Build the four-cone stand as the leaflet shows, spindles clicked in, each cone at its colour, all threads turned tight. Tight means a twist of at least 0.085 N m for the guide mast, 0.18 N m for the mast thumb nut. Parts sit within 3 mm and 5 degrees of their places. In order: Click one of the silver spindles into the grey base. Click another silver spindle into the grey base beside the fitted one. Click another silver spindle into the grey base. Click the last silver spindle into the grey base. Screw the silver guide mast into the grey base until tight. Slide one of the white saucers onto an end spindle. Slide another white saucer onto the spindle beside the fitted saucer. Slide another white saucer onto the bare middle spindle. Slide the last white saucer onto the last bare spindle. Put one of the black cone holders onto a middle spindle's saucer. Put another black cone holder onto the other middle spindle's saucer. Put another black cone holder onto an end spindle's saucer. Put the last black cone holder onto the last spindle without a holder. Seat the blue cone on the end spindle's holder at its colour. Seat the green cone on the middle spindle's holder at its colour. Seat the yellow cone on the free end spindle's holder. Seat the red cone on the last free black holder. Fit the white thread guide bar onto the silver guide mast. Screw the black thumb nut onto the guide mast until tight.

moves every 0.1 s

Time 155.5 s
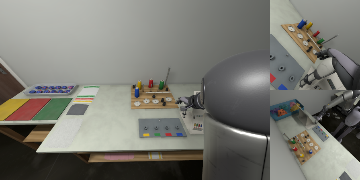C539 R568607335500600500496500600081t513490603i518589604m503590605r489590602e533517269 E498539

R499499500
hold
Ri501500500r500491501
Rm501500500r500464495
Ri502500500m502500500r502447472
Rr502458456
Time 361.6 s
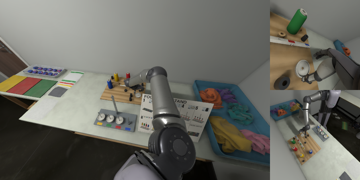C549 R509662387500600500586500550068t513499604i520579605m505579605r492534555e526569331 E455549

R500514499
R499521498
R499523498
R500522498
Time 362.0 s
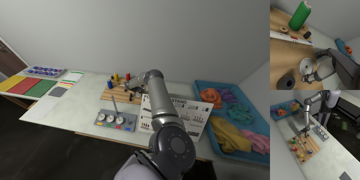C549 R509669386500600500587500549068t513499604i520579605m505579605r492534555e523573331 E455549

R500518499
R500511499
hold
hold
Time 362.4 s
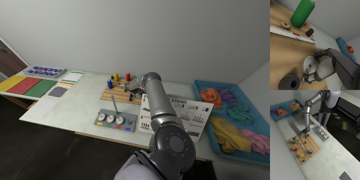C549 R509673386500600500587500549068t513499604i520579605m505579605r492534555e521577331 E455549

Rt500505500i500497500m500496500
Rt500506500i500496500m500495500
Rt500506500i500496500m500495500
Rt500506500i500496500m500495500
Rt500506500i500496500m500495500
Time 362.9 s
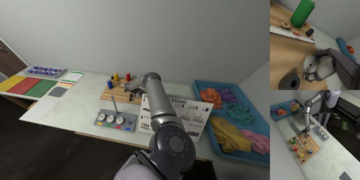C549 R509673386500600500587500549056t513505604i519575605m505574605r492534555e521577331 E455549

Rt499500500i500496500m500498500
Rt500501500i501500500m500499500
Rt500506500i500499500m500498500
Rt501512500i500497500m500496500r500500498
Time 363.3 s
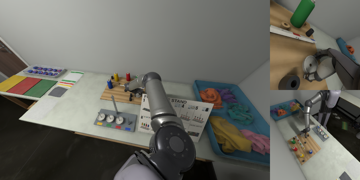C549 R509673386500600500587500549054t513506604i520573605m505573605r492534555e521577331 E455549

Rt501512500i499496500m500495500
Ri500495500m500494499r500500497
hold
Rr500500498
Ri499495500r500500498
hold
Rr500500498
hold
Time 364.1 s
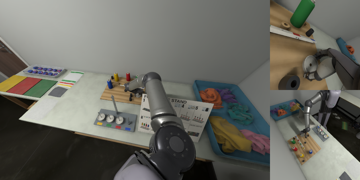C549 R509673386500600500587500549053t513507605i520573605m505572605r492534550e521577331 E455549

R499493499r500500498
R499481498
R496466493
R491453485r500501499
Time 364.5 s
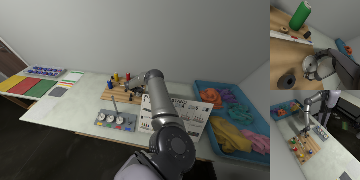C549 R508666385500600500587500550053t513507605i520573605m505572605r492534548e523573331 E455549

R483447475
R477446467e518466495
R474450461499500500500e513469494
R471453458r499501499e509472493
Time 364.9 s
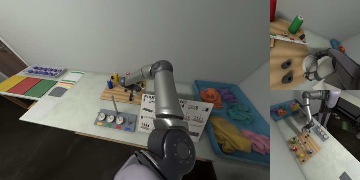C549 R500648374500600500587500550053t513507605i520573605m505572605r492535548e529560330 E455549

R471457455
R472460451
R475464447
R479468443
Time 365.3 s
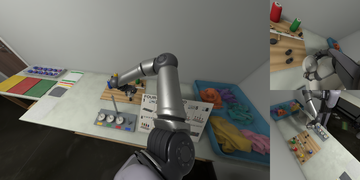C549 R491635358500600500587500550053t513507605i520573605m505572605r491536547e530551327 E455549

R484475439
R490481435
R495490433
R499499432
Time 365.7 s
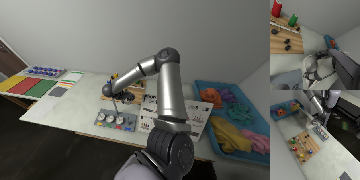C549 R488629336500600500587500550053t513507605i520573605m505572605r491536547e530545325 E455549

R501514438
R502531447
R502540461e471519508
R501540477
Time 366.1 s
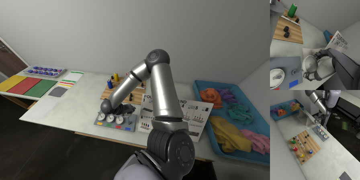C549 R488639319500600500587500550053t513507605i520573605m505572605r491536547e521547326 E455549

R500530489
hold
hold
hold
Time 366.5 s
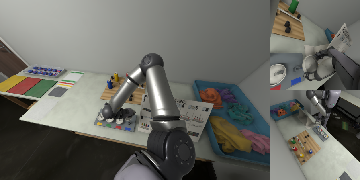C549 R488645317500600500587500550053t513507605i520573605m505572605r491536547e517551327 E455549

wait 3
R500500499
hold
hold
Rt499510499r500501500
hold
R499499499
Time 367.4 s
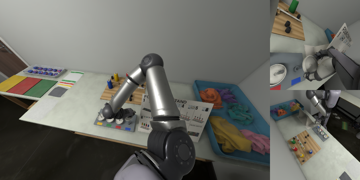C549 R488645317500600500587500550053t513507604i520573605m505572605r491536547e517551327 E455549

hold
hold
R500502499
R501505499
R501507499
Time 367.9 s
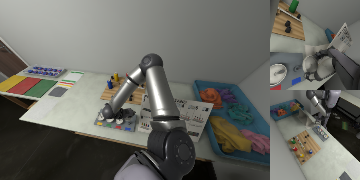C549 R488646317500600500587500550053t512507604i520573605m505572605r491537547e517552327 E455549

R501507499
R500507499t501511500
R500506499
R500504499
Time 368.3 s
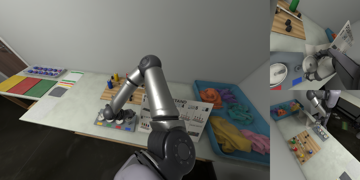C549 R489648317500600500587500550053t513507605i520573605m505572605r491537547e515553328 E455549

hold
hold
hold
R500510499
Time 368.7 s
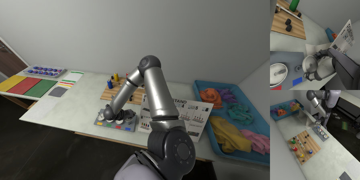C549 R489649317500600500587500550053t513507605i520573605m505572605r491537547e515554328 E455549

R500521499
R499532500
R499537500
R499536499
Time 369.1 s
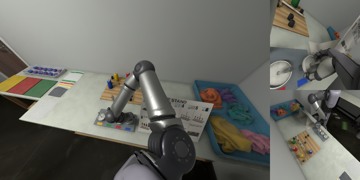C549 R489660317500600499587500549053t513507605i520573605m505572605r491537547e510559328 E455549

R500531499
R500522499
R500514499
R500507499
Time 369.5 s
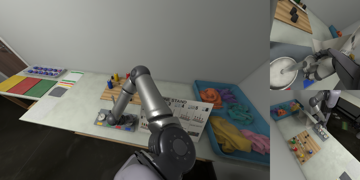C549 R489668317500600500587500550053t513507605i520573605m505572605r491537547e506566329 E455549

Rt501508500i499496500m500496500
Rt500503500i500499500m500499500
Rt500499500i500501500m500501500
Rt500498500i500502500m500502500
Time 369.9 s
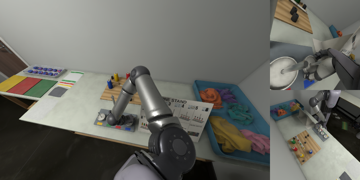C549 R489668318500600499587500550055t513506605i520574605m505573605r491537547e506566329 E455549

Rt500497500i500503500m500503500
Rt500496500i500505500m500504500
Rt500496500i500503500m500504500r500499504
Rt500497500i500502500
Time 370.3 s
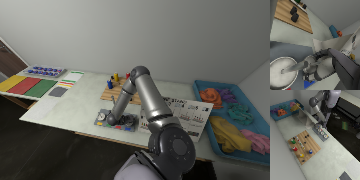C549 R489668318500600499587500550064t513502605i520578605m505578605r491536549e506566329 E455549

Rt500498500r500499504
Rr501499504
Rr501499504
Rr500499503
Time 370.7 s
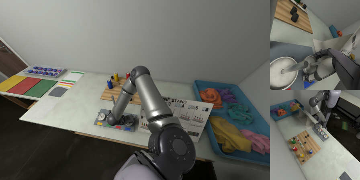C549 R489668318500600499587500550066t513500605i520579605m505578605r492534554e506566329 E455549

Rr500499502
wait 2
R500488498t500507500i500492500m500492500
R500474498t500510500i500489500m500488500
R500456499t500510500i500489500m500488500
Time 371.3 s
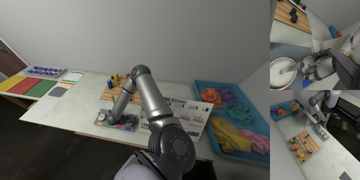C549 R489665317500600499587500550053t513506605i520572606m505572605r492534555e508564328 E455549

R500444502t500510500m500495500
R500437507t500503500i500495500m500495500e535462495
R500436513t500502500i500496500e539465493
R500441525i500499500m500499500e541472492
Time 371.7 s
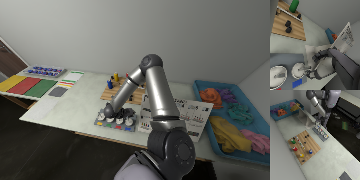C549 R489645320500600500587501550039t513513605i520564606m505564605r492534555e519551327 E455549

R500450536t500505499i500498499m500498499
R501467549t500503500i500499500m500499500
R502485558t500503500i500497500m500498500
R503503563501501499500t500501500i501500500m500500501
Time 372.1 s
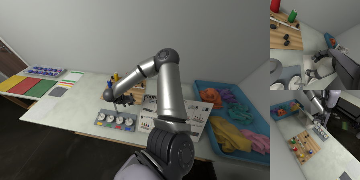C549 R489632335500600499587501549034t513516605i520562605m505562605r492534555e530546325 E455549

R504515564t500499500
R505524562t500499500i500501500m500501500
R505529560
R505533557
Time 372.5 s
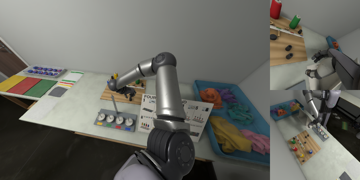C549 R491638357500600499587500548034t513516605i520563605m505563605r492534555e528551327 E455549

R505535556
R503538554
R501538551
R499534541
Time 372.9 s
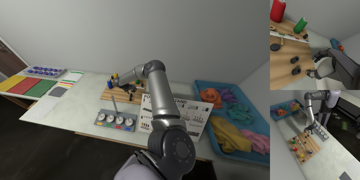C549 R492651376501600499587500548034t513516605i520563605m505563605r492534555e520561330 E455549

R498528529
R497517515
hold
R499502500
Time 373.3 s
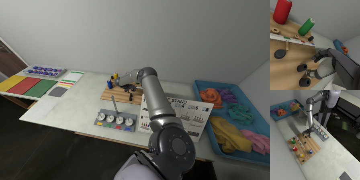C549 R492658384501600500587500549034t513516605i520563605m505563605r492534555e515569330 E455549

hold
hold
hold
R500506499501499500500
R500513500
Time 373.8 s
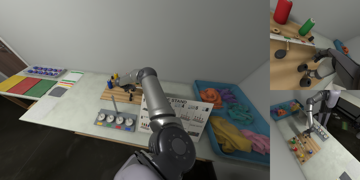C549 R492659384500600500587500549034t513516605i520563605m505563605r492534555e515569331 E455549

R500519500
R499521500
R499520499
R500517499
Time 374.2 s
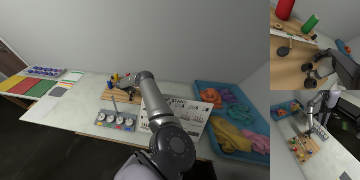C549 R492666385501600501587499550034t513516605i520563605m505563605r492534555e512575330 E455549

R500511499
hold
hold
Rt500505500i500496500m500496500
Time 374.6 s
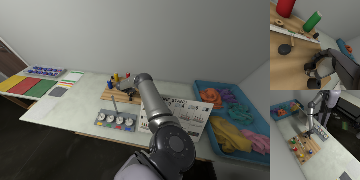C549 R492669385500600501587499550034t513516605i520563605m505563605r492534555e511577330 E455549

Rt500506500i500495500m500495500
Ri500495500m500495500
Rt500505500i500495500m500495500
Rt500505500i500495500m500495500
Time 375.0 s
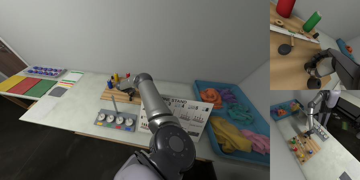C549 R492669385500600501587499550022t513522605i520557605m505557605r492534555e511577330 E455549

Ri500495500m500495500
Rt500499500i500495500m500499500
Rt500504499i500499500m500498499
Rt500509497i499498499m500497498r500500499
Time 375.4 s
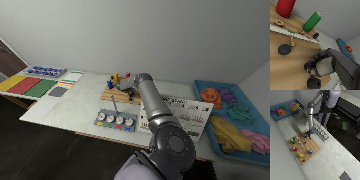C549 R492669385500600501587499550019t513522605i520553606m505555606r492534555e511577330 E455549

Rt501510498r500500497
Ri499497499m500496499
hold
Rr500500498
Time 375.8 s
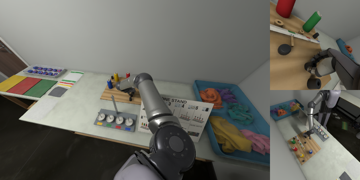C549 R492669385500600501587499550017t513524605i520554605m505555606r492534552e511577330 E455549

Rr500500498
hold
Rt500508498i500496499r500501498
hold
R499494499500499500500m500495498r500501498
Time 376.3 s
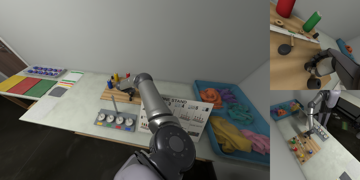C549 R492669385500600501587499550017t513524605i520554605m505555606r492534549e511577330 E455549

R496484499500497500500
R489473496500493500500t501509498r500501499
R477463492500488500500r500501499
R466457486500484500500
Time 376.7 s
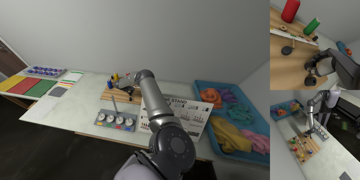C549 R488662384500600501583499556017t513525605i520554605m505555605r492536548e512571330 E455549

R459454481500483500500t500509497r500501499
R456455475500484500500i499495498
R455456471500485500500
R455458468500486500500t501510498
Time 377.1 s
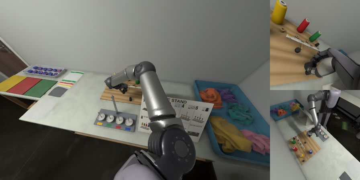C549 R473647376500600501570499571017t513524604i520553605m505554605r492537547e511559328 E455549

R455460466500487500500i499496499m500495498
R456462463500488500500t501510497
R457464460500488500500
R459468455500489500500
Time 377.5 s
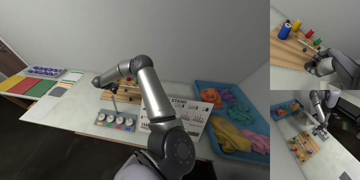C549 R458633364500600501559499581017t513525604i520553605m505555605r492537547e506551325 E455549

R462473450499490500500
R468481445500491500500
R476492439500493500500
R487505437500493500500
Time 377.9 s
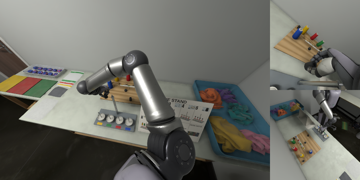C549 R446626346500600501549499587017t513525604i520553605m505555605r492537547e500545320 E455549

R498517437499492500500
R507525445499488500500
R514529458500484500500e498505502
R517529472500481499500
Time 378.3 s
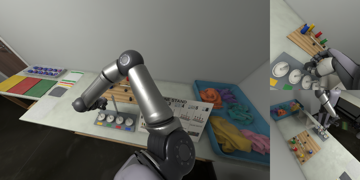C549 R447634327500600501537499593017t513525604i520553605m505555605r492537547e497544319 E455549

R517526485500480499500
R513519493499484500500
R508510497499490500500
hold
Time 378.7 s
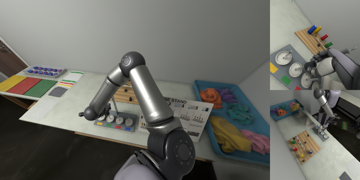C549 R452641324500600500518500598017t513525604i520553605m505555605r492537547e499546320 E455549

hold
hold
hold
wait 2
R498502500502500499500
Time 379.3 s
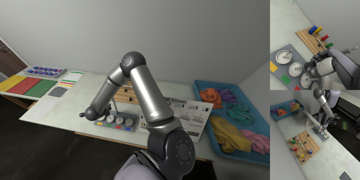C549 R452641324500600500517500599017t513525604i520553605m505555605r492537547e499546320 E455549

R497504501503500498500
R497506500
R498507500
R500507499
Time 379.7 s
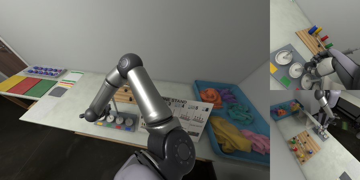C549 R452644324502600503517497598017t513525604i520553605m505555605r492537547e496548320 E455549

R500506499
hold
hold
R500500499
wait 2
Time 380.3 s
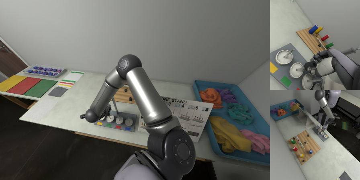C549 R452645324502600503517497598017t513525604i520553605m505555605r492537547e496549320 E455549

R500509499
R500520499
R500531499
R499536499
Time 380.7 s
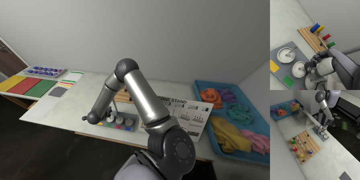C549 R452653324502600503517497598017t513525604i520553605m505555605r492537547e493552320 E455549

R500534499
R500529499
R500521499
R500514499
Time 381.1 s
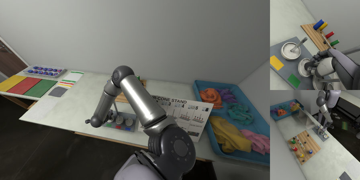C549 R452662324502600503517497598017t513525604i520553605m505555605r492537547e489560320 E455549

hold
R500502499t501507498i500496499m500496498
R500500499t500503500i500499500m500499500
Rt500499500i500501500m500501500
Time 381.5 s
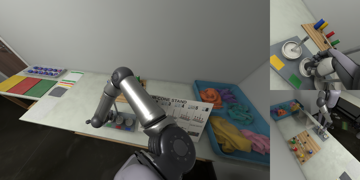C549 R452664324502600503517497598018t513524605i520554605m505555605r492537547e488562320 E455549

Rt500498500i500502500m500502500
Rt500497500i500504500m500503500
Rt500496500i500505500m500504500
Rt500495500i500505500m500505500r500498504
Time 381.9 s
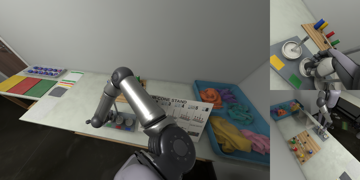C549 R452664324502600503517497598026t513520604i520558605m505559605r492536547e488562320 E455549

Ri500504500r500498505
Rr500498506
Rr500499504
Rr500500503
